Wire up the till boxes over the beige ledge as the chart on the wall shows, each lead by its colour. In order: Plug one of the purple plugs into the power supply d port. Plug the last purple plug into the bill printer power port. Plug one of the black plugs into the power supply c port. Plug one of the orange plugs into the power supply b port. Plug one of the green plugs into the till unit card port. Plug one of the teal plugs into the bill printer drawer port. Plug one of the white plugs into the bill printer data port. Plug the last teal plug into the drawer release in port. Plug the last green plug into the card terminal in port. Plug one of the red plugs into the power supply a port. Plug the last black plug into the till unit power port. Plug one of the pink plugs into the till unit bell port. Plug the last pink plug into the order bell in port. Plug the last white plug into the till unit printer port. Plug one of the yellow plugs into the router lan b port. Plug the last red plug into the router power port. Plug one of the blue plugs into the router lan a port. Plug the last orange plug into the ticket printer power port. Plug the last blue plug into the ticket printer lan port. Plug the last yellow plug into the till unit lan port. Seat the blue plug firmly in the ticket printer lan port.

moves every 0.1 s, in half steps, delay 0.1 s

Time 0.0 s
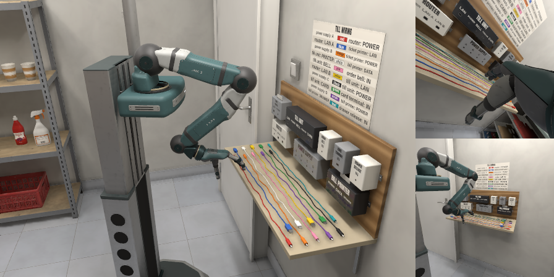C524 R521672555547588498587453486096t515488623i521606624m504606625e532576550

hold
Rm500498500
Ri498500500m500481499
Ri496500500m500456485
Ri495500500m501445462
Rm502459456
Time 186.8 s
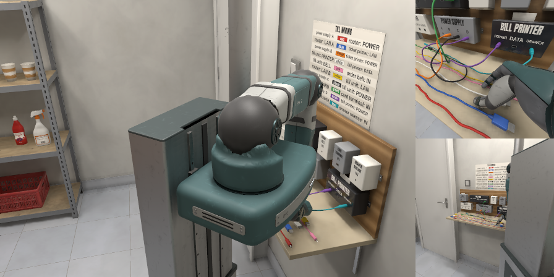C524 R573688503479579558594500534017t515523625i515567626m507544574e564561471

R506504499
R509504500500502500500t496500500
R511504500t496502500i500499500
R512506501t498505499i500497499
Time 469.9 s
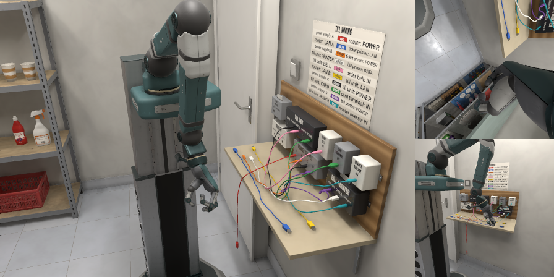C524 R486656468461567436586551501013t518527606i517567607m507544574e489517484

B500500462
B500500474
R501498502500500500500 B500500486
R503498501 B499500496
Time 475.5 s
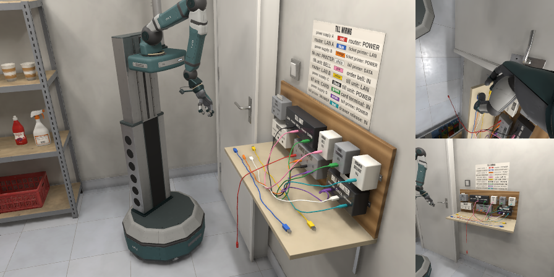C524 R497656676506567426569551551013t518527606i517567607m507544574e489517689

B500500514
B503500504
B513500499
B527500499
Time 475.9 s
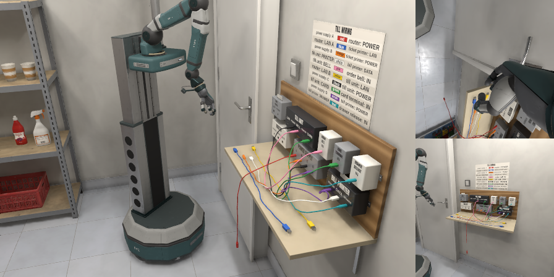C524 R500655678509566426568551553013t518527606i517567607m507544574e492517693

R505504496 B541500499
B551500500
B557500500
B560500500
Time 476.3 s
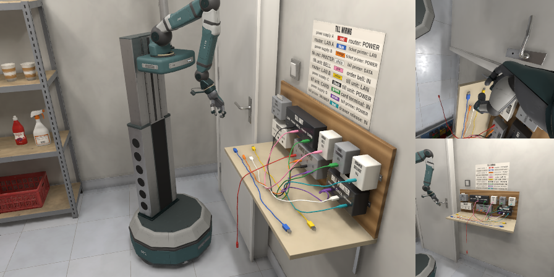C524 R515656667508566426568551553013t518527606i517567607m507544574e505517683

B560500500
B555500500
B547500500
B536500500
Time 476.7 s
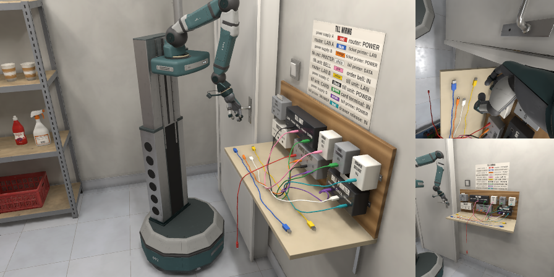C524 R536656653508567426567551553013t518527606i517567607m507544574e526517669

B522500500
hold
hold
R496500500499502498500 B500500500
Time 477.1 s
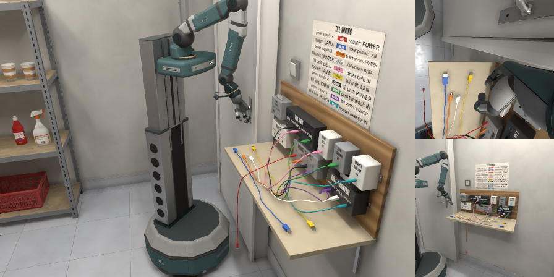C524 R543656649508567426567551553013t518527606i517567607m507544574e535517663

R503512483501512493500
R510526463502522486500
R509532457501526482500
R505532456500526480500
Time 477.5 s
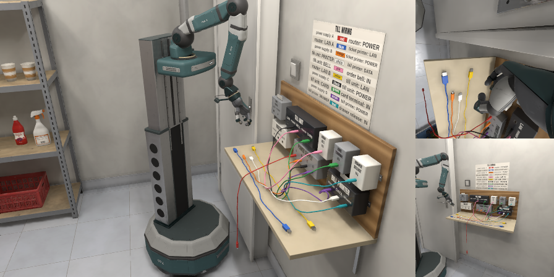C524 R543659644505567426576545546013t518527606i517567607m507544574e535521660

R507532456500526480500
R508534455502526479500
R510536454502526479500
R508534455502524479500
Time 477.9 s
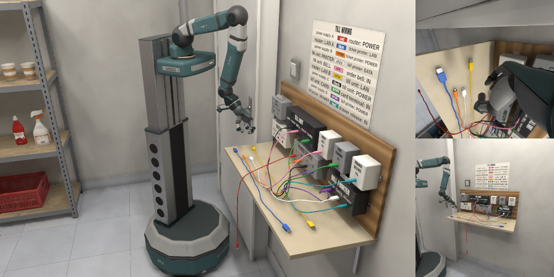C524 R545667634500567426590532530013t518527606i517567607m507544574e535531652

R507534456501524478500
R508536453501524478500
R509536452501522478500
R508536453500522476500
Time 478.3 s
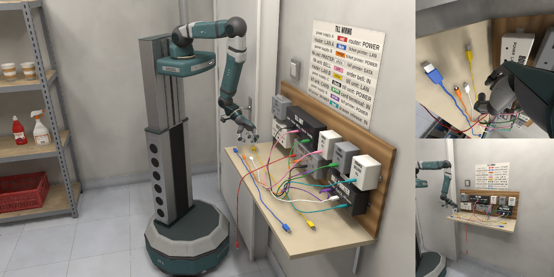C524 R547674624498569427598517513013t518527606i517567607m507544574e533542646

R508534455500522476500
R507530457501518478500
R504520474501512487500
hold
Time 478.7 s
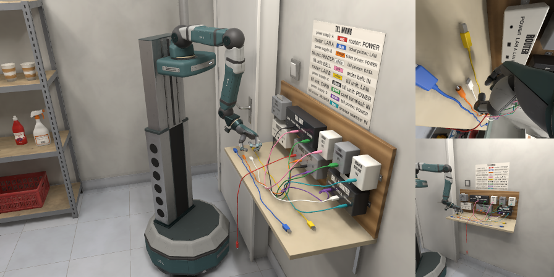C524 R548682614498569428600500498013t518527606i517567607m507544574e530554641

R500500500
hold
hold
hold
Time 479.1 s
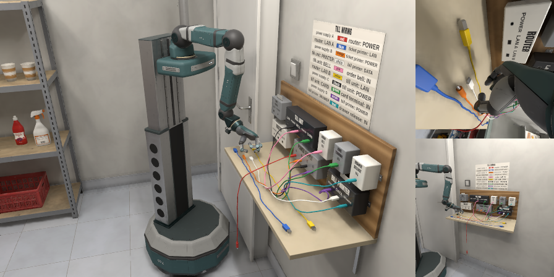C524 R548682614498570428600500497013t518527606i517567607m507544574e530555640

R505508476498502501500t500501500i500499500
R510520454498504501500t500505499i501495499m500500498
R512528453497504499500t500502499i500498499m499500500
R507530466t500505498i501495498m500500498
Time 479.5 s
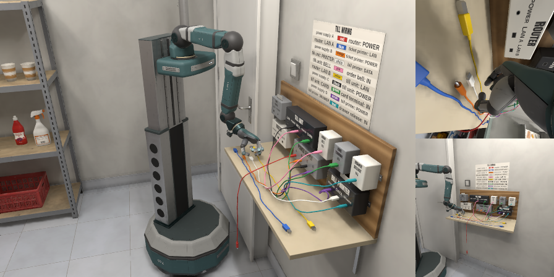C524 R550685608497569427600500495009t518530606i518564607m507544573e528557639

R503528483498502501500t500498501i500502501m500500502
R501524497500500500500
R500514509m500500502
R498504516500498500500
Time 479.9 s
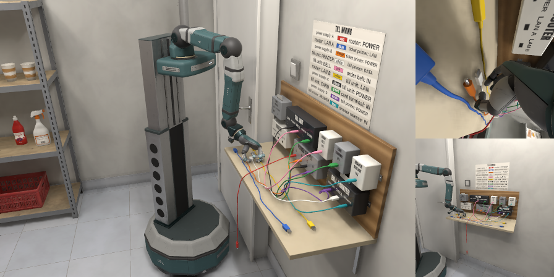C524 R550690605496568427600500494010t518529606i518565607m506544574e527563638

R497500519
R497500519500498500500
R497500519500498500500
R497500519500498500500
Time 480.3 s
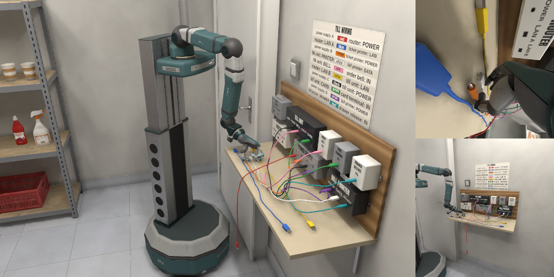C524 R550691609498568427600500496011t518528607i518566608m506544574e528564639

R497500519500496500500
R498500516
R498502510
hold
